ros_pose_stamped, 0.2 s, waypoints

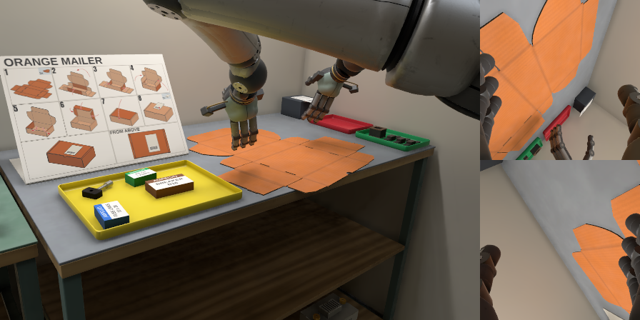R 878 -158 136, 76 3 -64, -62 31 -72, 120, tips 0 -70 146, 23 68 147, 0 68 147, -23 68 147. L 729 187 128, 76 -27 -60, 64 9 77, 119, tips 0 68 146, 23 -68 147, 0 -68 147, -23 -68 147. Base. Camera -157 633 367, 83 -44 -33, -45 -89 5
right_pose: {position: {x: 0.8777, y: -0.1582, z: 0.1363}, orientation: {x: -0.538, y: 0.730, z: -0.235, w: 0.350}}
right_gripper: {position: 0.1204}
right_thumb: {thumb_x: 0.0000, thumb_y: -0.0698, thumb_z: 0.1458}
right_index: {index_x: 0.0230, index_y: 0.0684, index_z: 0.1466}
right_middle: {middle_x: 0.0000, middle_y: 0.0684, middle_z: 0.1466}
right_ring: {ring_x: -0.0230, ring_y: 0.0684, ring_z: 0.1466}
left_pose: {position: {x: 0.7294, y: 0.1874, z: 0.1281}, orientation: {x: 0.645, y: 0.618, z: 0.201, w: 0.401}}
left_gripper: {position: 0.1187}
left_thumb: {thumb_x: 0.0000, thumb_y: 0.0682, thumb_z: 0.1460}
left_index: {index_x: 0.0230, index_y: -0.0682, index_z: 0.1471}
left_middle: {middle_x: 0.0000, middle_y: -0.0682, middle_z: 0.1471}
left_ring: {ring_x: -0.0230, ring_y: -0.0682, ring_z: 0.1471}
base: {forward: 0.0000, left: 0.0000, turn_left: 0.000}

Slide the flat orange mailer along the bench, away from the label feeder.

right_pose: {position: {x: 0.9074, y: -0.1700, z: 0.1177}, orientation: {x: -0.572, y: 0.682, z: -0.252, w: 0.380}}
right_gripper: {position: 0.1197}
right_thumb: {thumb_x: 0.0000, thumb_y: -0.0692, thumb_z: 0.1455}
right_index: {index_x: 0.0230, index_y: 0.0681, index_z: 0.1467}
right_middle: {middle_x: 0.0000, middle_y: 0.0681, middle_z: 0.1467}
right_ring: {ring_x: -0.0230, ring_y: 0.0681, ring_z: 0.1467}
left_pose: {position: {x: 0.7377, y: 0.1873, z: 0.1080}, orientation: {x: 0.645, y: 0.618, z: 0.204, w: 0.400}}
left_gripper: {position: 0.1153}
left_thumb: {thumb_x: 0.0000, thumb_y: 0.0632, thumb_z: 0.1470}
left_index: {index_x: 0.0230, index_y: -0.0662, index_z: 0.1481}
left_middle: {middle_x: 0.0000, middle_y: -0.0662, middle_z: 0.1481}
left_ring: {ring_x: -0.0230, ring_y: -0.0662, ring_z: 0.1481}
base: {forward: -0.0007, left: 0.0007, turn_left: 0.000}
